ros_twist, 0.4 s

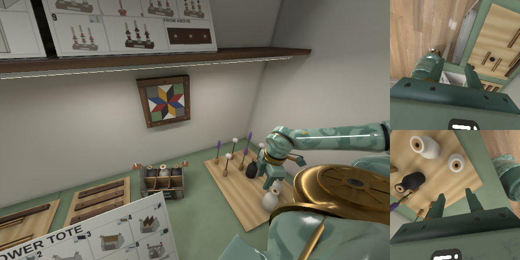R 184 -500 979, 1 -1 -100, -73 69 -1, 49. L 450 477 1060, 0 0 -100, 96 -29 0, 50. Base. Head -42 34. Camera 110 -59 1462, 62 -55 -56, -67 -74 0

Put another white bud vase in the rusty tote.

right_twist: {linear: {x: -0.116, y: -0.065, z: -0.050}, angular: {x: -0.01, y: 0.01, z: 0.13}}
right_gripper: {position: 0.049}
left_twist: {linear: {x: 0.000, y: 0.000, z: 0.000}, angular: {x: 0.00, y: 0.00, z: 0.00}}
left_gripper: {position: 0.050}
cmd_vel: {linear: {x: 0.000, y: 0.000}, angular: {z: 0.000}}
head: {pan: 0.00, tilt: 0.00}
